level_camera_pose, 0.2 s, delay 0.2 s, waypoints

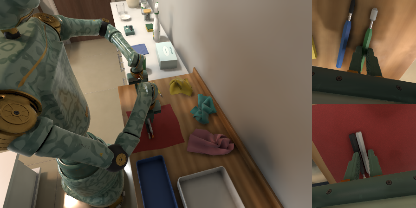R -42 738 513, 0 100 0, 97 0 25, 19. L -110 752 746, -1 100 0, -95 -1 -30, 12. Base. Camera 767, -1 77 64, 100 1 0
R489685378500600500597500525019 L473688437499600500405499470012 B500500500

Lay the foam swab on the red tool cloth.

R489684378499600500597501525019 L473687436499600500405499470000
